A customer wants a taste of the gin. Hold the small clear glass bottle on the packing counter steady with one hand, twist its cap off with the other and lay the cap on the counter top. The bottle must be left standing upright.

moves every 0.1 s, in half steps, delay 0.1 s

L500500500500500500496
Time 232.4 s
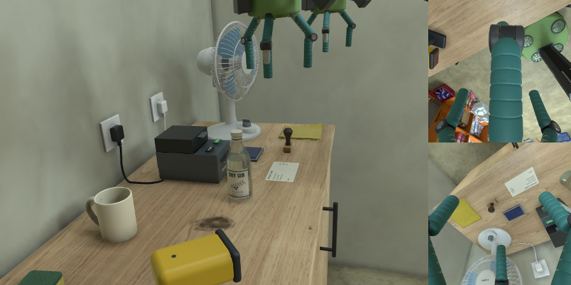C520 R566531494500600500467500405102e616487541 L521528410500600500533500595102e568482359

R495508496493504500500 L498504504
R487520490478510501500 L494508512500500500492
R477538480458520502500 L490514523
R467558473439530499500 L487520533500500500494
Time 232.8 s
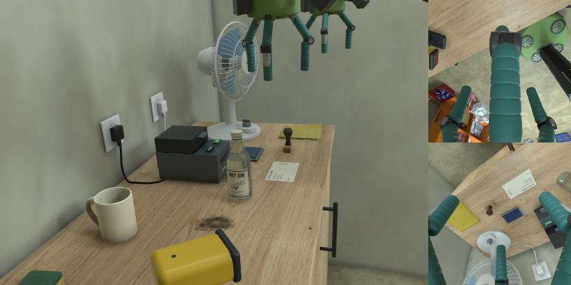C520 R565533493499600494465494407102e616488542 L521528411500600500533500595094e568482360

R459574466425540497500 L483526543500498500500
R452584461416550496500 L479532551500498500493
R448590459414556493500 L477536558
R446592459413562491500e540616540 L475540562500498500494
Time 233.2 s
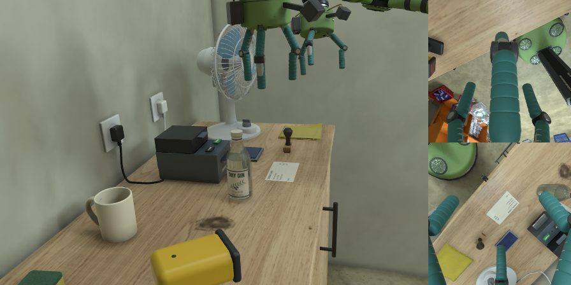C520 R558544487495589455445460426102e619502549 L518533418500600500532500595080e565483365

R444594460415566487500 L474542568
R442594461418570485500 L472544569500498500493
R441594462420572481500 L471546570
R438594462423574478500 L472546569501498502494
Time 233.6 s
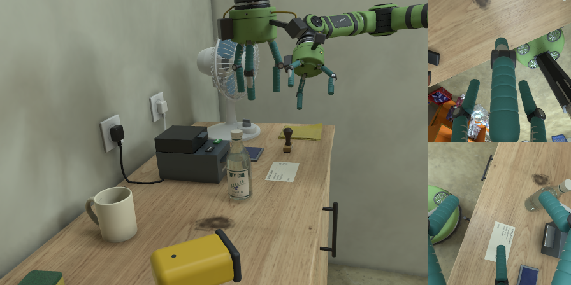C520 R549559480478561424423441475102e624520554 L514539429500600499531500595067e561486376

R436596463426576476500 L471546568
R434596463428578475500 L473546566501498502494
R432596464431580472500 L473546563
R431594462434582470500 L475546562500498500496
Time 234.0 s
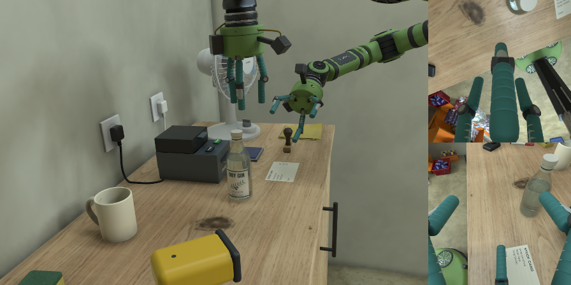C520 R537576474447530421419456538102e629545549 L509548441500600500530500595054e557492391

R429590464438580469500 L477542555
R428584462443578468500 L479538549
R432574464451566472500 L485530539
R438560465463548478500 L488524530
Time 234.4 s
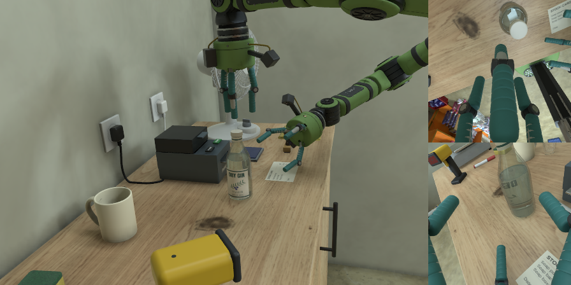C520 R526590468421518441439489579102e629563536 L505554449501600500529500596050e557498403

R454542472477528487500 L491516522
R471522482 L494510512501500502497
hold
hold
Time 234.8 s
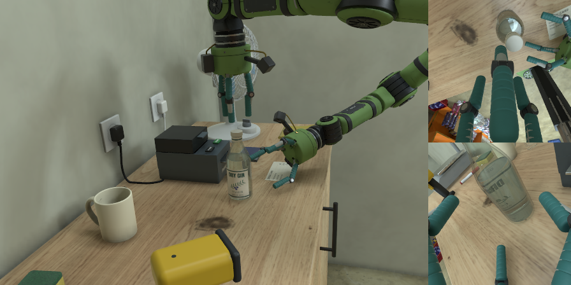C520 R520595465415517450449500586102e627569527 L504556452500600500529500596047e558500407

L502500499
hold
hold
hold
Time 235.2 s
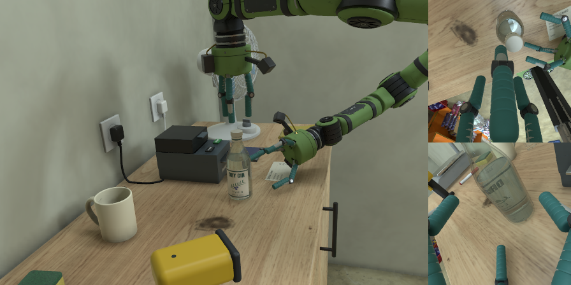C520 R520595464415517450449500586102e627569527 L504556452500600500529500596047e557500406

R499500498
R490502493
R475504484
R458506474
R444508467500500497500 L497500500
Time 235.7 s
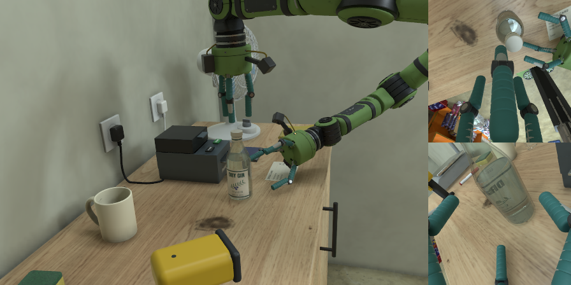C520 R517596463415517450449500586102e624570524 L504556452500600500529500596047e557500406

R439508463
R438508465
R444508467
R455508471500502500492
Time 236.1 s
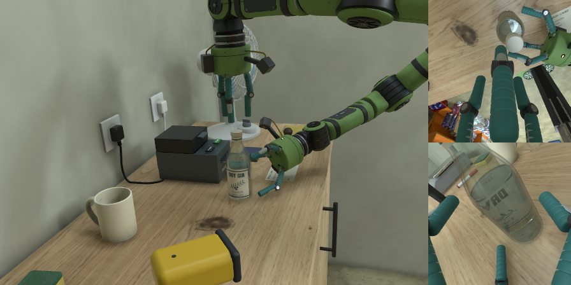C520 R507597458416518450449500586102e617569513 L504556452500600500529500596047e558500407

R471510482
R485512494
hold
R498506501500500500500 L501498502
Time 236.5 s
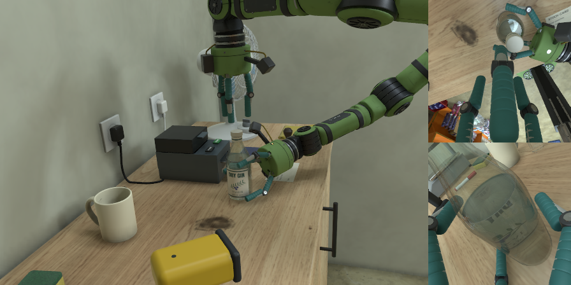C520 R503598455415518450449500586094e614569507 L504556452500600500529500596047e558500407

hold
hold
hold
R500500500500500500468
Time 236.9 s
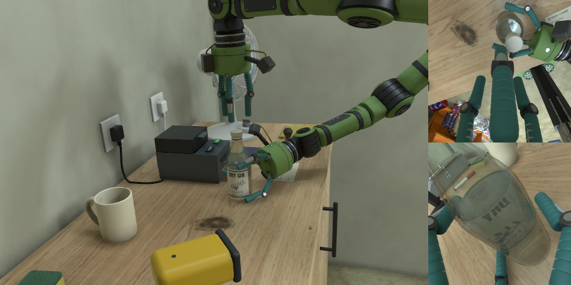C520 R502599455415518450449500586094e614569506 L504556452500600500529500596047e558500407

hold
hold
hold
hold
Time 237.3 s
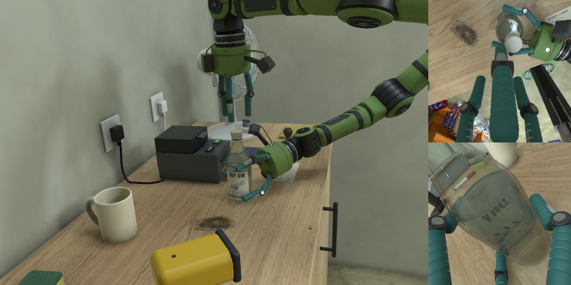C520 R502599455415518450449500586083e614569506 L504556452500600500529500596047e558500407

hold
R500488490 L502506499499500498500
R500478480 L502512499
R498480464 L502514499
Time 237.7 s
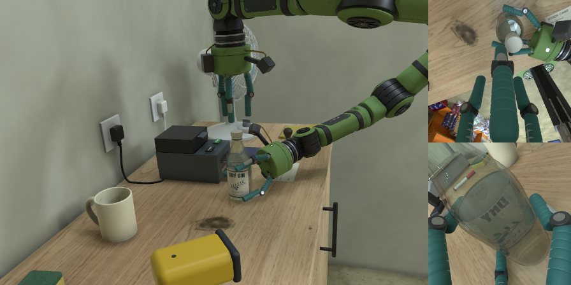C520 R503599454415518450449501586083e614569506 L504556452500600500529500596047e558500407

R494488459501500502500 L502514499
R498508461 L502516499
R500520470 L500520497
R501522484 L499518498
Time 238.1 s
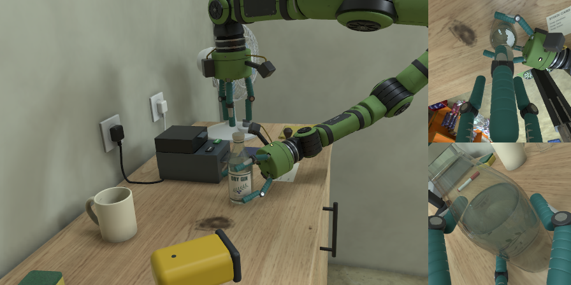C520 R502597449415517450449500586085e613568503 L505559452501600500529500596047e557501407

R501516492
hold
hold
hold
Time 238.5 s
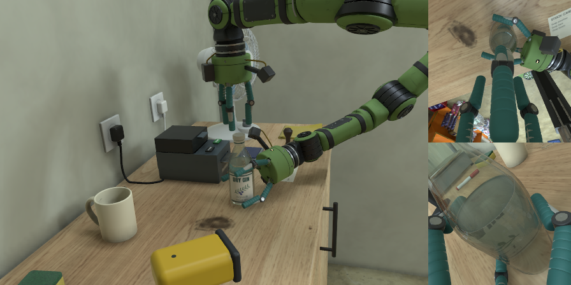C520 R502599447415517450449500586085e613569500 L504561452501600499529500596047e557502407

hold
hold
hold
R500502500500500500513
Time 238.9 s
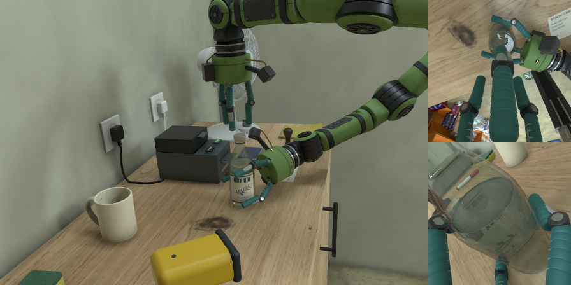C520 R502599447415518450449500586080e613569500 L504561452501600500529500596047e557502407

hold
hold
hold
R502500503
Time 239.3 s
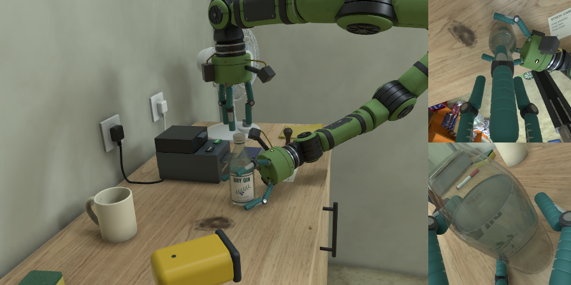C520 R502599447415518450449500586094e613569499 L504561452501600500529500596047e557502407

R508498507
R513498510
hold
hold
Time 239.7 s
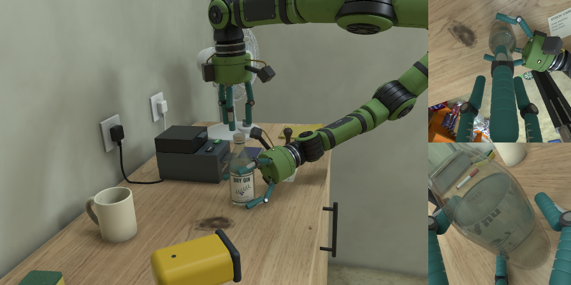C520 R503599448415518450449500586094e614570501 L504561452501600500529500596047e557502407

hold
hold
R500500500498500501468
hold
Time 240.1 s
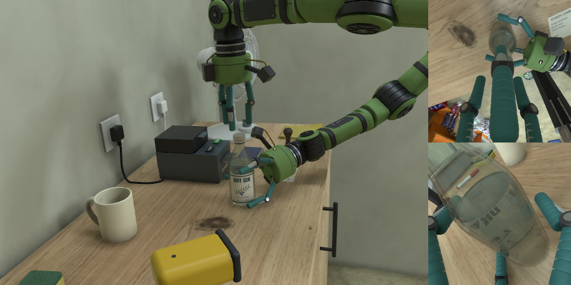C520 R503599448415517450449500586089e614570502 L504561452501600500529500596047e557502407

hold
hold
hold
hold
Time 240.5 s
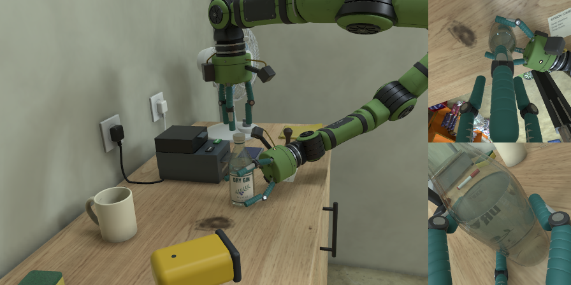C520 R503599448415517450449500586081e614570502 L504561452501600500529500596047e557502407

R500500500500500500500 L505514504
L510528507501500502500
L510542507
L507544502
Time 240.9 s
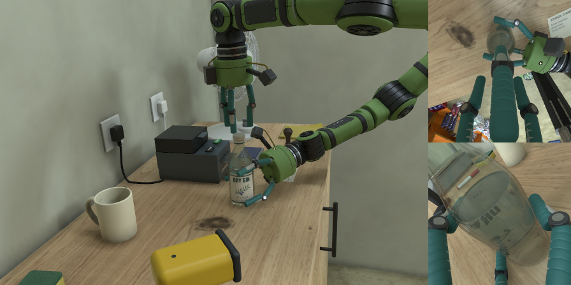C520 R503599448415517450449500586081e614570502 L505563453500600500529500596047e557503406

L503532500
hold
hold
L500502500500500500467
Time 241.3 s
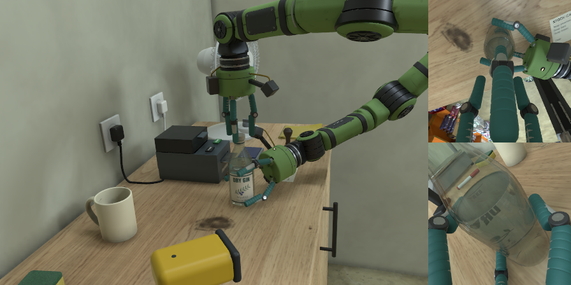C520 R503599448415517450449500586081e614570502 L506568453500600500529500596047e556505405

hold
hold
hold
L500500500500496500500
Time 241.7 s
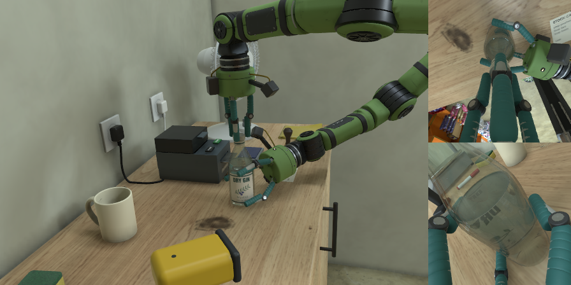C520 R503599448415517450449500586081e614570502 L506568453500600500529500596027e556505405

L500500500500478500500
L500500500500452500500e502490503
L500498500502418499500
L500498500502388499500
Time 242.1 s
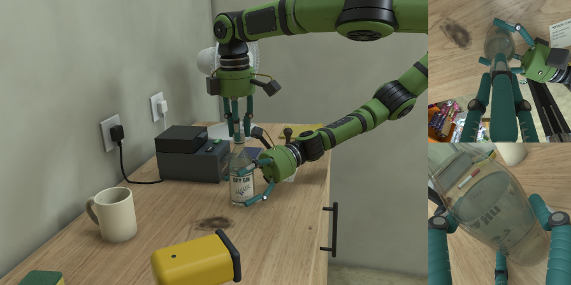C520 R503599448416517449448500586081e614570502 L506568453500600500515500599027e556505405

L500498500502372499500
L500498500500364500500
L500498500500362500500
L500498500500362500500
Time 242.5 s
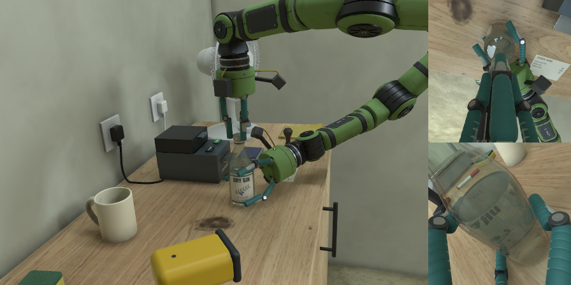C520 R503599448415517450449500586081e614570502 L506568453500600500448500585027e557503405

L500498500502362499500
L500498500502362499500
L500498500502362499500e502488503
L500498500500362500500
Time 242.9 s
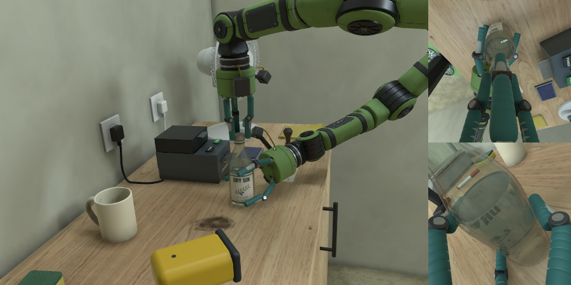C520 R503599448415517450449500586081e614570502 L506568453500600500403500525027e557502405

L500498500500360500500
L500498500500360500500
L500498500500360500500
L500498500502362499500
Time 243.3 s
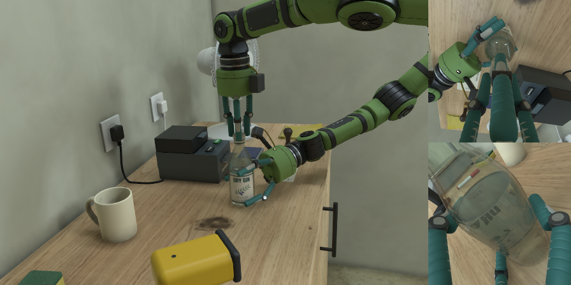C520 R503599448415517450449500586081e614570502 L506568453500600500419500441027e557500407

L500498500502362499500
L500498500500362500500e498504497
L500498500499362498500
L500498500499362498500
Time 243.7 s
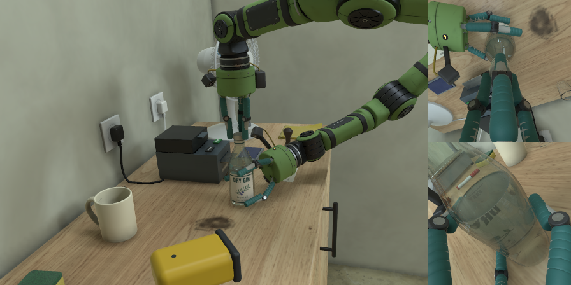C520 R503599448415517450449500586081e614570502 L506568453500600500473500404027e558500407

L499498498502362499500
L502498499500362500500e499498498
L502496499500362500500
L502496499499360498500
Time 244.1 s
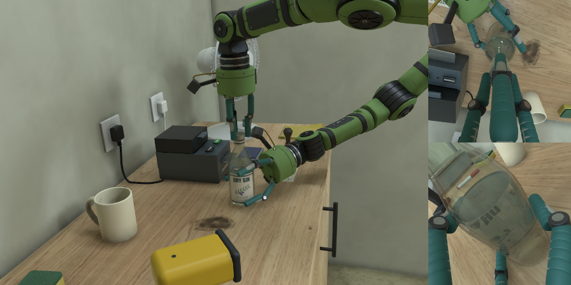C520 R503599448415517450449500586081e614570502 L506568453499600500548501412027e557500407

L500494500502360499500e497500500
L500494500502362499500
L500492500502372499500
L502492499500386500500
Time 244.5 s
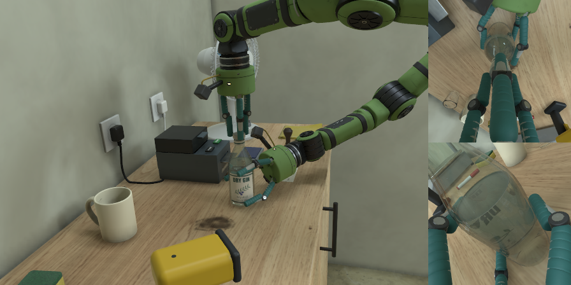C520 R503599448415517450449500586081e614570502 L506568453500600500596500471027e557500406

L502494499500422500500
L501500502499458498500
hold
hold
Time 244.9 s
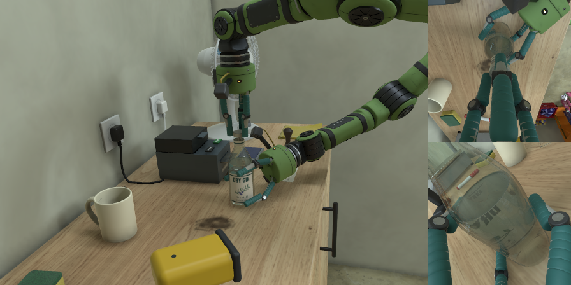C520 R503599449415517450449500586081e614570502 L506566453500600500599500513027e558499407

L500502500500498500500
hold
hold
hold
L501480492
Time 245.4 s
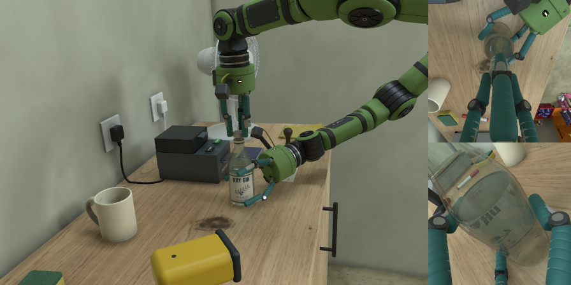C520 R503599449415517450449500586081e614570502 L506567453500600500599500514027e558500407

L503462480500504500500
L505456448500522500500
L508468416500542500500
L510492389500566500500
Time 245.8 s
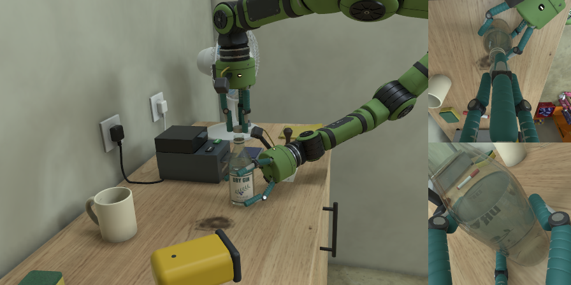C520 R503599448415517450449500586081e614570502 L506562449500600500600500509027e557494399

L513514376500582500500
L514534373500590500500
L513550379500594500500
L511570393500594500500
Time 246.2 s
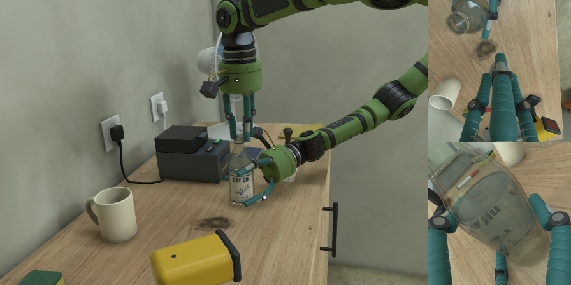C520 R503599448415517450449500586081e614570502 L508564429499600500594501465027e558493379

L509590410499596498500
L507610434499596498500e500568444
L504624459500592500500
L504632479500580500500
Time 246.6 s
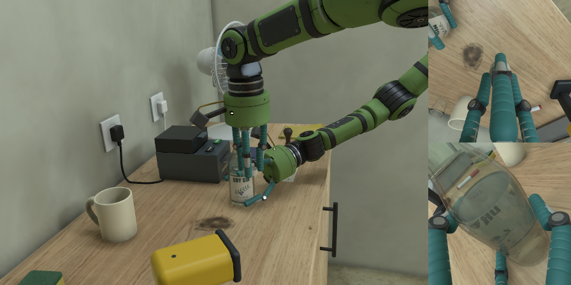C520 R503599448415517450449500586081e614570502 L509576416500600500567500426027e558499370

L501632492500564503500
L500622497500542503500
L500606500
L500582500
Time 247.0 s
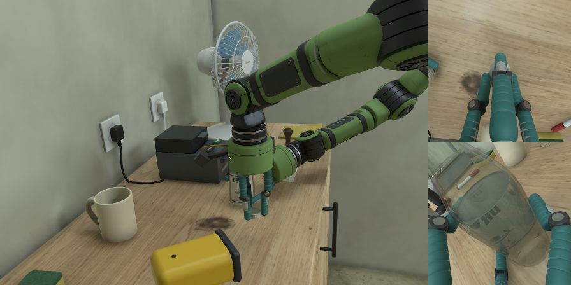C520 R503599448415517450449500586081e614570502 L509597413500600500534500406027e556512370

L500560500
L500536500
hold
hold
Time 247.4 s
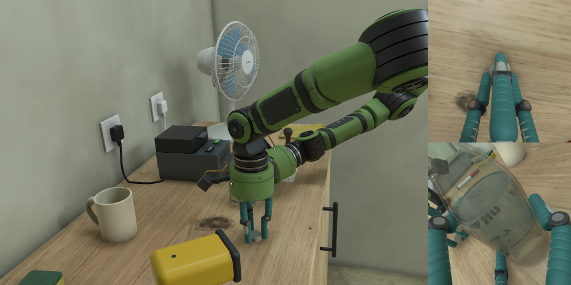C520 R503599448415517450449500586081e614570502 L509609413500600500530500405027e556519373

hold
R502500499500500500511 L499500498500500500517
R502498499500500500521 L499498498
R502494499 L499496498
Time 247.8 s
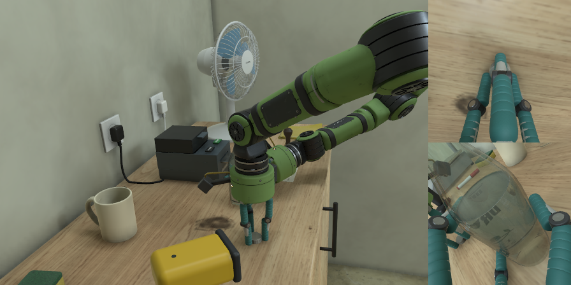C520 R503599448415517450449500586086e614570502 L509609413499600500530500405030e556519373

R503490500 L500490500
R517488509 L501474502
R534488522 L500456500
R559484538 L500430500
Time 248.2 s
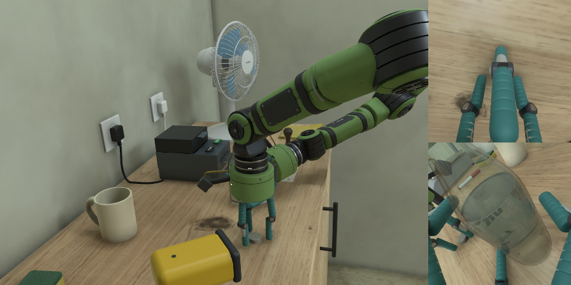C520 R504598448415517450449500586102e615570504 L509608413499600500530500405044e556518372

R581478549 L500410500
R593466555 L501396502
R594458554 L501392502e508444484
R580458545e547472595 L502406499e509448488
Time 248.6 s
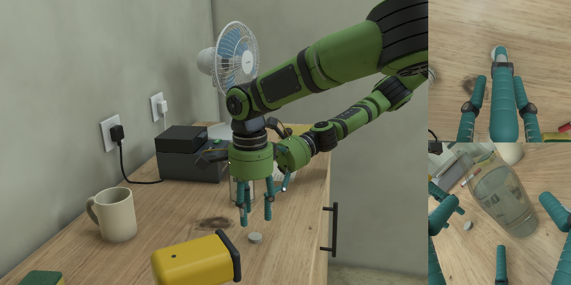C520 R515595455415517450450500586102e621568521 L509595413499600500531501405044e557511369

R561464534e539476571 L500424497
R536476520e526486541 L500454497
R517486509
hold
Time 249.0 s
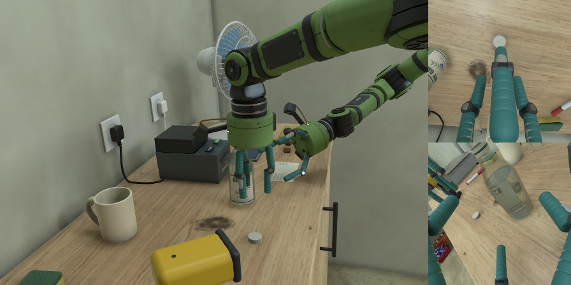C520 R527588462415517450449500586102e628564534 L509582413499600500531500405044e558504367

L498498501
hold
hold
hold
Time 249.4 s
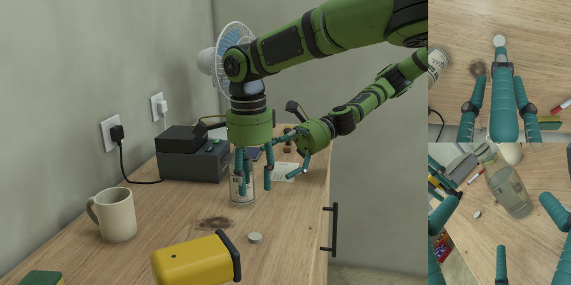C520 R527588462415517450449500586102e628564535 L509581413499600500531500405044e558503367

hold
hold
hold
hold
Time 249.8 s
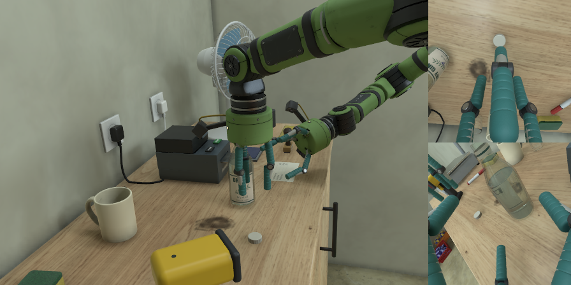C520 R527588462415517450449500586102e628564535 L509581413499600500531500405044e558503367

hold
hold
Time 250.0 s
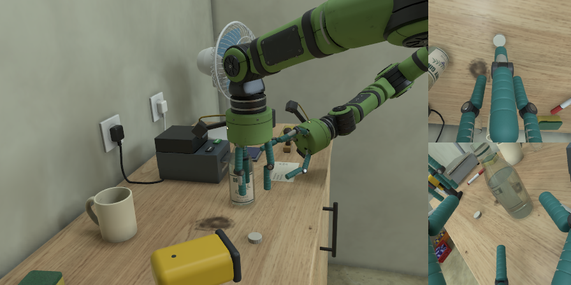C520 R527588462415517450449500586102e628564535 L509581413499600500531500405044e558503367

hold
hold
hold
hold
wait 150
done
